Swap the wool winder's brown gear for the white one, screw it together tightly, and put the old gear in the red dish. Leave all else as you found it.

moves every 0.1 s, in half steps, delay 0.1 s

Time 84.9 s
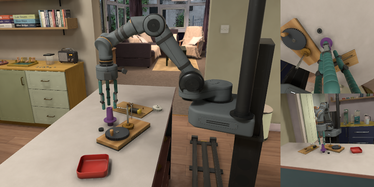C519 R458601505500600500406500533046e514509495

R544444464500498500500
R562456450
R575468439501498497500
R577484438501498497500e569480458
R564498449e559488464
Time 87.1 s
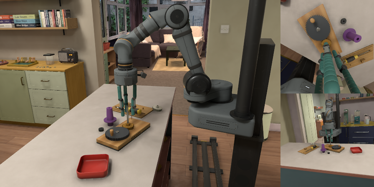C519 R481606486500600500405500530038e533502482

R500554500
R500538500
R500524500
R500510500
hold
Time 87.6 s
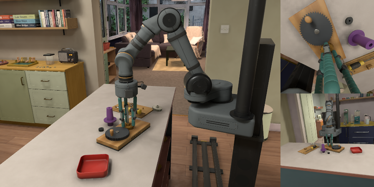C519 R481618486500600500405500530038e526505482

hold
R500500500500500500462
hold
hold
hold
hold
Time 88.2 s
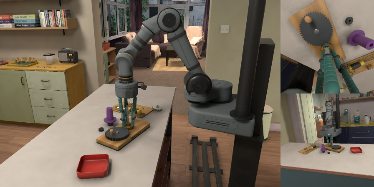C519 R481618486500600500405500530027e526505482

hold
hold
hold
hold
hold
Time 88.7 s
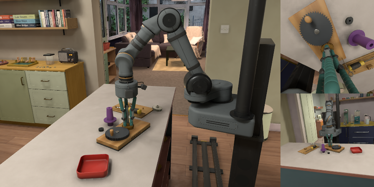C519 R481618486500600500405500530018e526505482

R498488501
R498472501
R500446500
R501424502
R501404502
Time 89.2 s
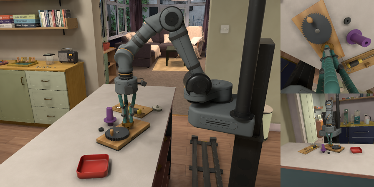C519 R481612486500600500405500530018e530503482

R500398500
R499402498e530490499
R498416494e518496495
R495440482502496499500
R489464466500492500500
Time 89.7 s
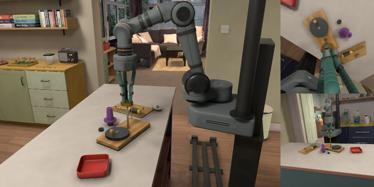C519 R481587486500600500405500530018e539499483

R478488444499488498500
R471506425499484498500
R466524412500480500500
R464534407499480503500
R464542407499480503500
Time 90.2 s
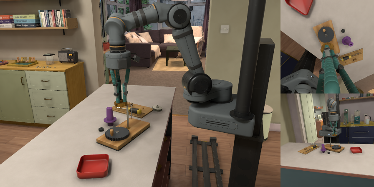C519 R475584470501600501402501518018e533502477

R463546409498480501500
R463546409498480501500
R465546411499480503500
R465546411497478503500
R464546409497478503500
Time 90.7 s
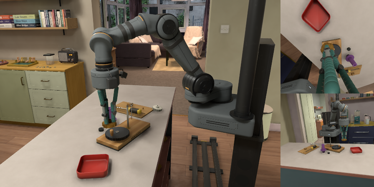C519 R465597446501600502400501500018e519511464

R463548411498480501500
R465546415498482501500
R471540430496484501500
R478536449497486503500
R485530472497490503500
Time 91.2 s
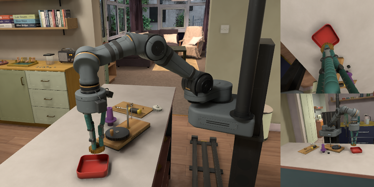C519 R456609423501600501402501482018e507528451

R491526488498494501500
R497514497498496501500
hold
R501498502500500500500
hold
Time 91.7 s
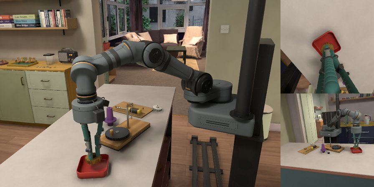C519 R454615419500600500403500476018e505532449

hold
R500512500
R500522500
R500532500
R500536500e501512491
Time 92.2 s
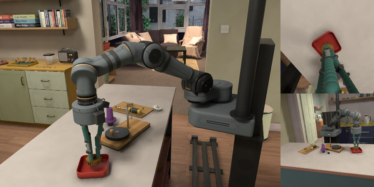C519 R454617419500600500403500476018e505533449

R500530500
R499518498
R500508500
hold
hold
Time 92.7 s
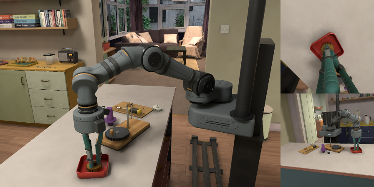C519 R454623419500600500403500476018e504535447

hold
R500500500500500500516
hold
hold
hold
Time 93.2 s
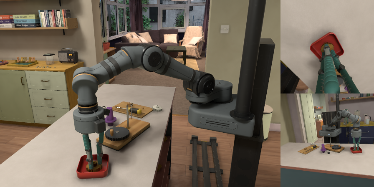C519 R454623419500600500403500476029e504535447

hold
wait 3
R500486500
R500470500
R501448504
R504434509500500500504
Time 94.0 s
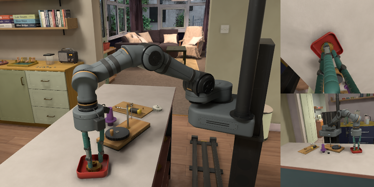C519 R454620419500600500403500476034e505534448

R508440514499504503500
R511454524495508504500
R520460540490516508500
R529458557487522511500
R538456571484526515500e591412557
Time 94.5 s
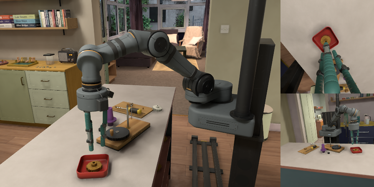C519 R456606425496600496402495483038e512521454

R541456578483528517500e600424558
R544458580485530517500
R543458582484530515500
R541458583484528513500
R541458583484528515500
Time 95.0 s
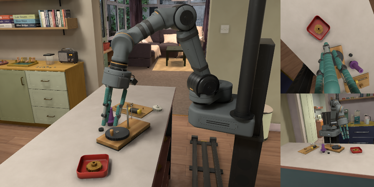C519 R467593445476596484403478511038e539502470

R539460577484528515500
R537464574485526512500
R536476576485526512500e580500512
R534488577485524512500e570506492
R532494567488522509500e550508479
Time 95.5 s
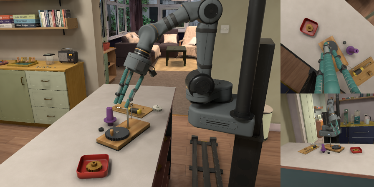C519 R478583466457587478414468540038e565498478

R530496559490520508500e532506466
R527498558490518508500e514502458
R530500561494518502500e499498464
R533504569498520494500e489498476
R538506582499524487500e480496488
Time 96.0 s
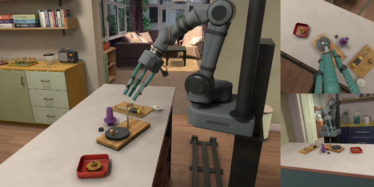C519 R487582484445581479427465559038e574499469

R544508590500526483500e475496497
R542512585500524483500e475492512
R538522575501522485500e478492521
R542536574500524483500e478496532
R541546583501526480500e472498539
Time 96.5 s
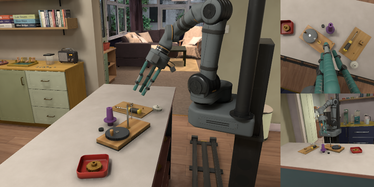C519 R498585505451586489438474574038e568498469

R542554591501528480500
R544556592501530480500
R546556590501530480500
R547554589501530480500
R546554590501530480500
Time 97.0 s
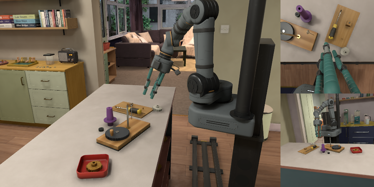C519 R510598528465593500456484588038e559498483

R545552588502530482500
R536548572502526484500
R527542554501520487500
R516534530501514491500
R507526512502510493500
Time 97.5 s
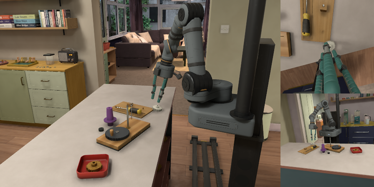C519 R521612548479598506477489597038e551500501

R503514501
hold
R500500500
hold
hold
hold
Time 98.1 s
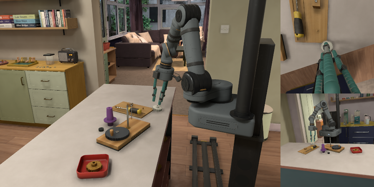C519 R522615549483598507481489598038e549501503

hold
R500508500500502500500
R498518501
R498526501497502499500
R496528501497502499500
R497524503
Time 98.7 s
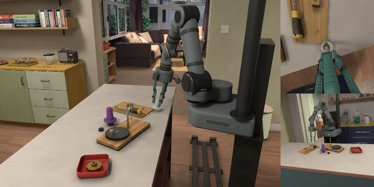C519 R522619549483598507482490598038e548502506

R497518499500502500500
hold
R500502500
hold
R500500500500500500462
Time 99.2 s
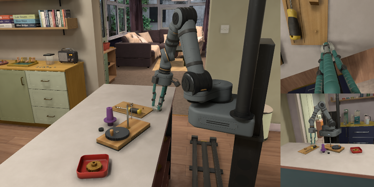C519 R522623549484598506483491598038e547504509

hold
hold
hold
hold
hold
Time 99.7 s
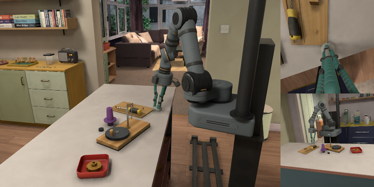C519 R522623549484598506483491598019e547504509

hold
hold
hold
hold
R500488500
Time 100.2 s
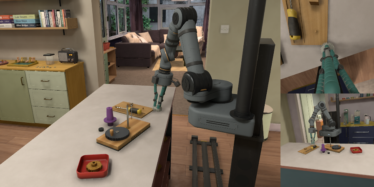C519 R522623549484598506483491598018e547504509

R500474500
R500452500
R499436496
R494440490500498500500
R491452482499494498500
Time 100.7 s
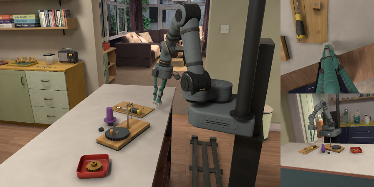C519 R521611549483598507483490598018e549501502

R482460470499486498500
R474462456499480496500
R463462437500472494500
R456462425500468494500
R454462419500466494500
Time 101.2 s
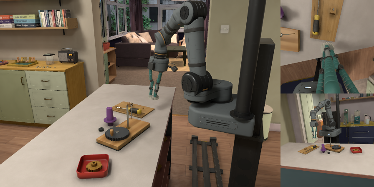C519 R514600537487599504465491593018e552498491

R453460417500466494500
R451460418500466494500
R451462418498466494500
R451464418498466494500
R451466418499466496500
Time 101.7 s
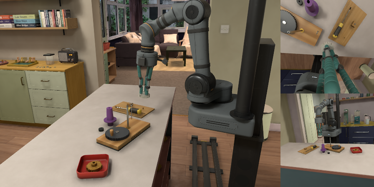C519 R500589515492600501437494578018e554498483

R450468416499466496500
R450472414500466494500
R452484420500468494500
R455494428499470496500e459514484
R465504443497476497500
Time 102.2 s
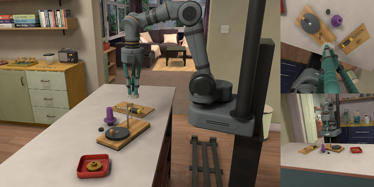C519 R487583493499600500416499554018e547499480

R478512459499480498500
R488518481499486498500
R495520493499490498500
hold
R500504500
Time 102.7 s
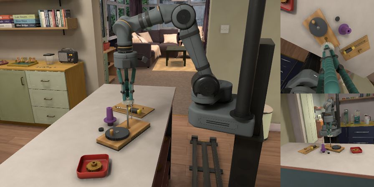C519 R482587486501600500409501541018e540502477

hold
hold
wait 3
R496506501500502500500
R494514502
R494518502500502500500
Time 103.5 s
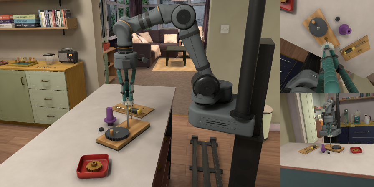C519 R482587486501600500409501542018e539502477

R498516501
R500518500
R502524499
R498540501
R498554501
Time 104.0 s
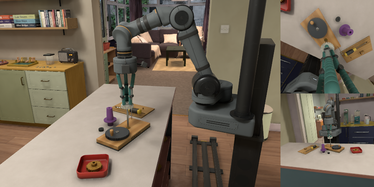C519 R481593486501600500410501543018e538503477

R500562500
R501564502
R499562503
R498556501
R498542501
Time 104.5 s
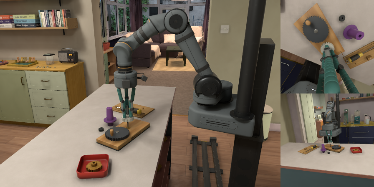C519 R481609486501600499410502543018e532506478

R499530503
R499522503
R498518501
hold
hold
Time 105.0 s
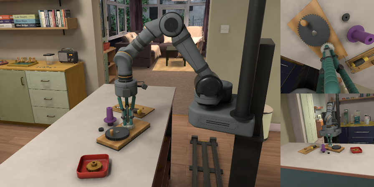C519 R481618486501600499410501543018e528509478

hold
R499500503501500502516
hold
hold
hold
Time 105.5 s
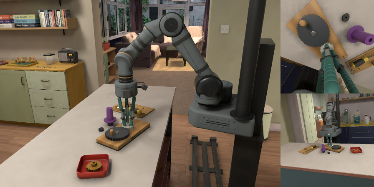C519 R481618486500600500410500543026e529509478

R501500497
hold
hold
hold
R500490500
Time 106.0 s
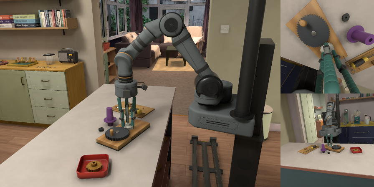C519 R481618486500600500410500543034e529509478

R500474500
R500450500
R500430500
R501414502
R501408502
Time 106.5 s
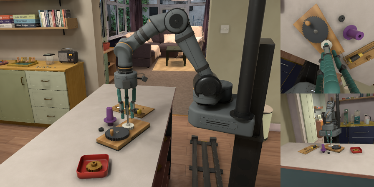C519 R481606486500600500410500543034e533505478

R499414503
R493430505499500498516
R482452514499502498500e488504507
R467472526
R449494541500504500500
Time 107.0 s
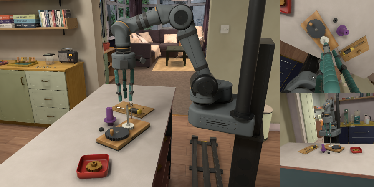C519 R479587488500600500410500543041e537502479

R433510554500506500500
R428528558500506500500
R431542555501506502500
R446548543
R460546530499504503500
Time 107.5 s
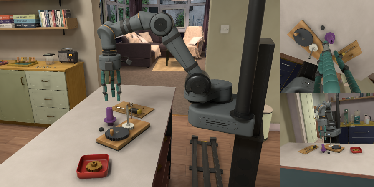C519 R462593502501600500412501548050e520509488

R479538517
R491528505
R500514500
hold
hold
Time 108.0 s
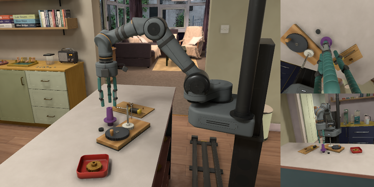C519 R458600506500600499413500549050e514513492

hold
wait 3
R498512501
R497526499
R497542499502502499500
R497550499
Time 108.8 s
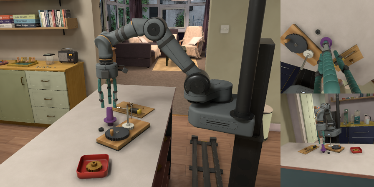C519 R458603506500600499413500549050e514514491

R499544498e492520495
R500530500
R500514500
hold
hold
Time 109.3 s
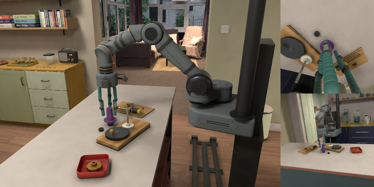C519 R458613505500600500413500550050e511517491

R502500499500500500460
R502500499500500500460
R500500500500500500460
R498500501500500500460
R500500500500500500466
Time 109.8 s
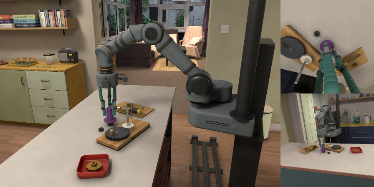C519 R458613505500600500413500550034e512517491

hold
hold
hold
hold
hold
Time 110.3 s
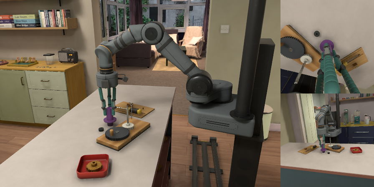C519 R458613505500600500413500550030e512517491

R500488500
R500472500
R502446499
R507426495
R516412487
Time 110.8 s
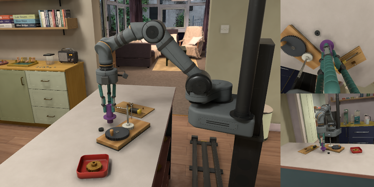C519 R458607505500600500413500550030e513515491

R526406479
R533404474
R538408470
R541422467
R546436463
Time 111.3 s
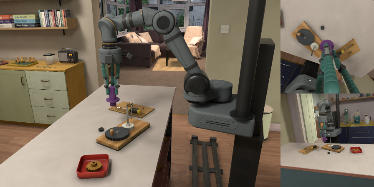C519 R465582500499600501413499550030e524506488

R554458457
R559480453e555484466
R552498458
R541510467
R523518482
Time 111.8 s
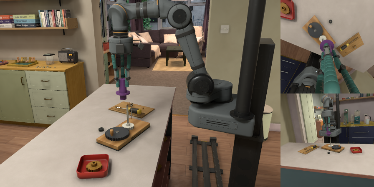C519 R478572488500600500413499550030e537501480

R509522495
R501514497
hold
hold
hold
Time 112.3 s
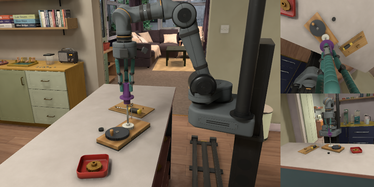C519 R481576486500600500413500550030e540501479

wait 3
R501508502
R501516502
R503518501
R500518500
R500524500
